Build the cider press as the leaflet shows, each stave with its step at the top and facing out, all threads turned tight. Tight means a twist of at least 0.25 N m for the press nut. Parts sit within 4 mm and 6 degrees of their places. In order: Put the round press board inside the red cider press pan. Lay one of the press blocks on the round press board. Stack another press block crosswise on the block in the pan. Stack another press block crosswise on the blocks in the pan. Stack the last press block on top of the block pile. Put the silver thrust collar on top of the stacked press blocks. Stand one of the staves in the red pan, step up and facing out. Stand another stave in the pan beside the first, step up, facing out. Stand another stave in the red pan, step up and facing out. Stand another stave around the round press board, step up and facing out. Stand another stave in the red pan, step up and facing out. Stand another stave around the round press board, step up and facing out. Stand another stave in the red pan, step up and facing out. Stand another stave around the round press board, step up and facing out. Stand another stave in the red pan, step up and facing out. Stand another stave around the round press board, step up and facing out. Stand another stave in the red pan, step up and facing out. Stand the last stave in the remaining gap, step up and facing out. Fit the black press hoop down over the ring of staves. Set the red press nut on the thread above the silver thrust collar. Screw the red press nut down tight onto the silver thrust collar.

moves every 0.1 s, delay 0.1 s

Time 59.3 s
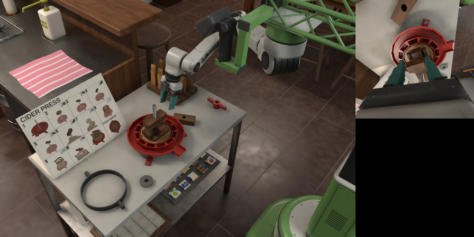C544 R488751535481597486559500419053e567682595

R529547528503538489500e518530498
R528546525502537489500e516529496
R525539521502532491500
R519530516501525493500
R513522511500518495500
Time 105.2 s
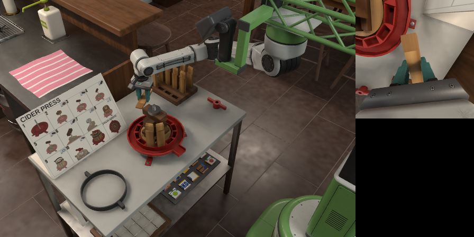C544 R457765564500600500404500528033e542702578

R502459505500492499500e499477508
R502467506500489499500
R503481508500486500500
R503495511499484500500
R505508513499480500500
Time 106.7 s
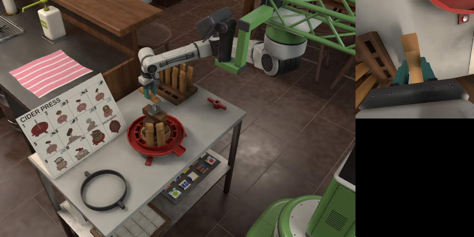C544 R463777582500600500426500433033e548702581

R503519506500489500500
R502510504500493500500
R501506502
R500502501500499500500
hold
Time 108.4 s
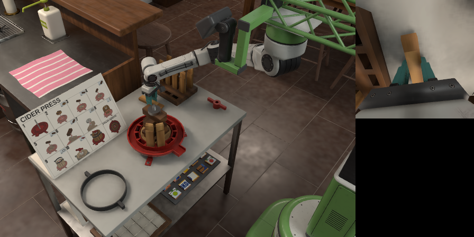C544 R465793586500600499444499417033e546708577

R500501499500500501511
hold
hold
hold
hold
hold
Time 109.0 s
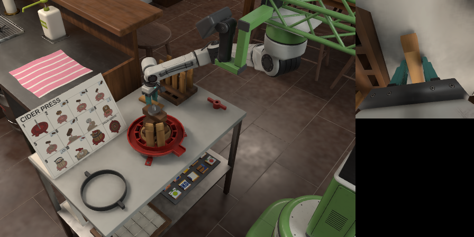C544 R465793586499600499444499417040e547708577

R500496500
R501491500
R501484500e502489507
R500476501
R501474501502500503500
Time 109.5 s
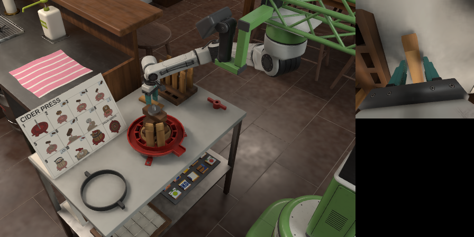C544 R465791586499600499444499417044e548706579

R503480499506500509500
R505489498511500515504
R505496496515501521500e545513513
R506501495518501525500e549521507
R507503494518501526500e550532498
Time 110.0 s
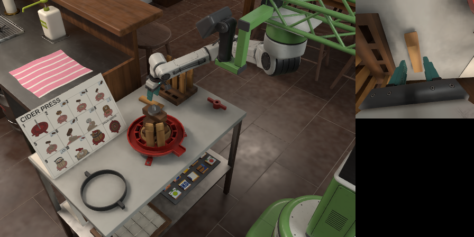C544 R466781586479597514444500417047e562707586

R507503493517501525500e545540488
R505503494514500520500e535537484
R503502496510500515500e524528485
R502502498506500509500
R502501499503500505500
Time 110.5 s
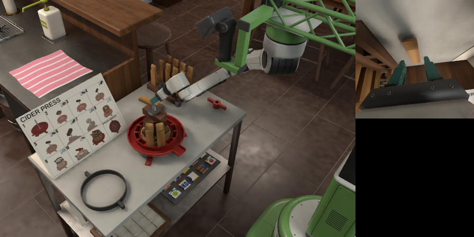C544 R469782583445574538443500418048e582723581

hold
hold
hold
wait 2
R499504501
R497509503
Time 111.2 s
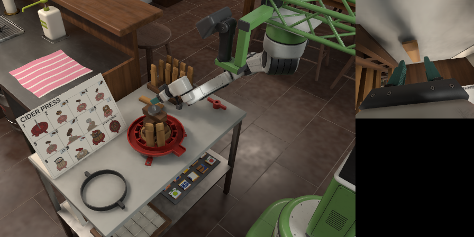C544 R470782582442571540443500418048e585726580

R495513504501500500500
R494514506
R493512506
R493509505500500500460
R494506503500500500460
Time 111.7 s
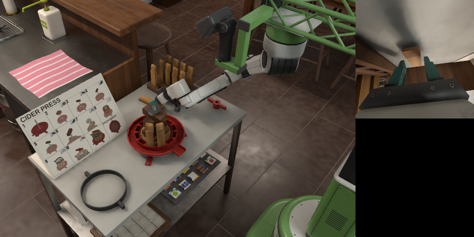C544 R467789585442570541443500418048e582728578

R497504503500500500460
Re497497502
hold
R500499499500500500461
hold
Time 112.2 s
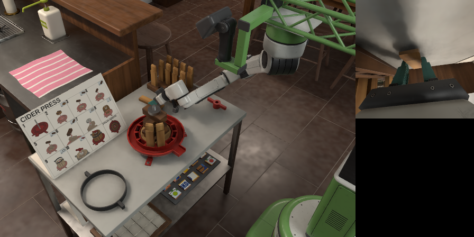C544 R465791586442570541443500418035e580728578

hold
R500500500
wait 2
R500495500
R500490500499499499500
R501483501498497497500
R502479501497494495500
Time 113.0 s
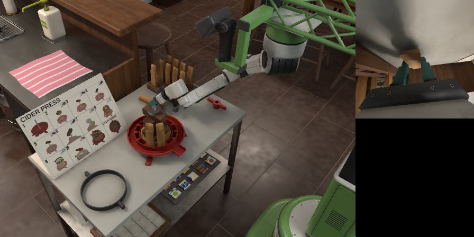C544 R465789586442571540444500417033e580727578

R504478501495490490500
R506481501492485485500e490445530
R507483502492483483500e484436529
R508486503492483482500
R509488502493483481500
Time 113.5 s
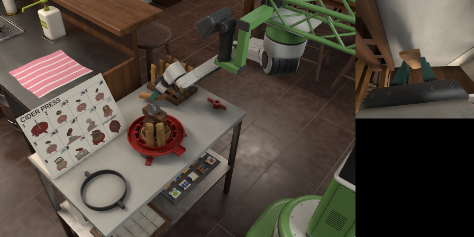C544 R467780587449583523459501409033e576705591

R510488503495483481500
R510488503497483481500
R509488504497483481500
R509488505498483481500
R510488505500483480500
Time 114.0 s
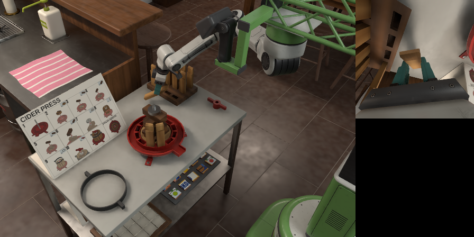C544 R472773588476597504490501401033e562679594

R510488505502483480500
R510488506502483481500
R510489507503483481500
R509489508505483481500e471492484
R509490508507482482500e471491484
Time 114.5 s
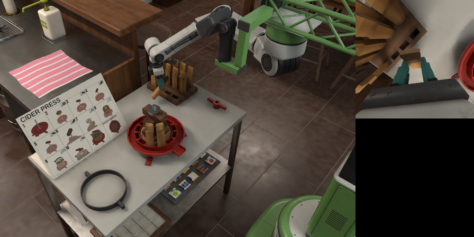C544 R478767592514599504525500403033e548673588

R509490509508482482500
R508491510509483483500
R507491510510483483500
R507493510511483484500
R507494510511484485500
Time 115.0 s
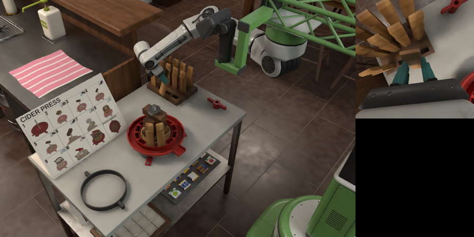C544 R482762597540588527555500416033e534670579

R506495509510486488500
R504496507509488490500
R502497504506492494500
R501499502503496497500
Re504508503
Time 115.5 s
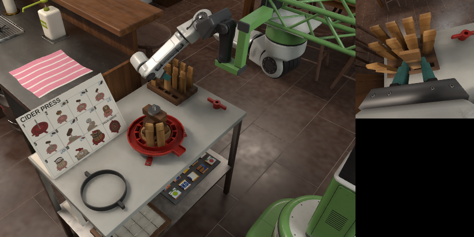C544 R484760601548572551573500432033e529671574

hold
hold
hold
hold
hold
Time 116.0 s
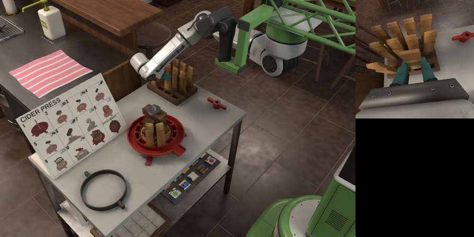C544 R484760601548571552574500432033e530673575

R500504499501499500500
R500508499
R500511499501499499500
R499511500
R500512499
R500511500
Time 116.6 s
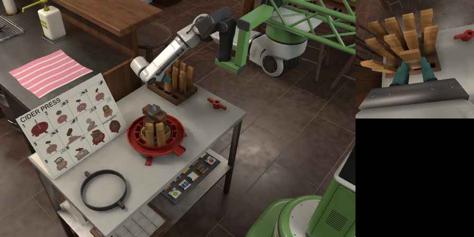C544 R484764601548570553574500433033e529676574

R500512500
R500512500
R500509500
R500505500
hold
